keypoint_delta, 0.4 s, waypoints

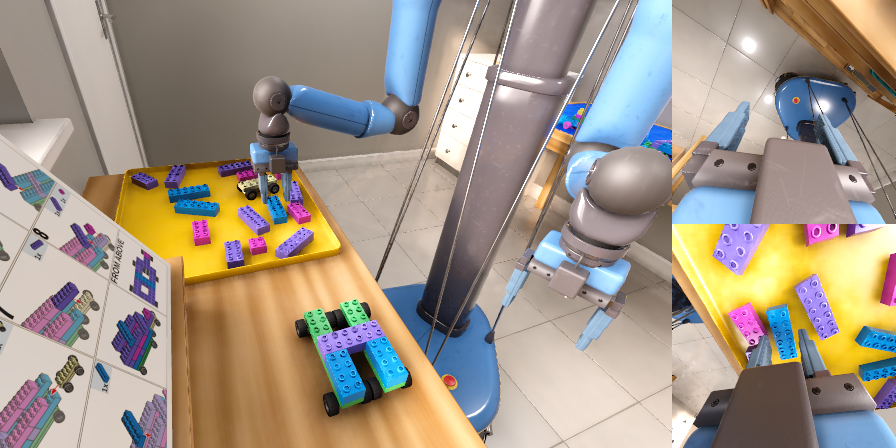R -112 413 697, 0 100 0, -94 -1 -33, 40. L 336 378 339, 0 100 0, -71 0 70, 94. Base. Camera 472, 4 57 82, 100 -7 0

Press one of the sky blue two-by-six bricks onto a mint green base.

R501515493500500501501500498 L501499501498501497498500497 B500500500
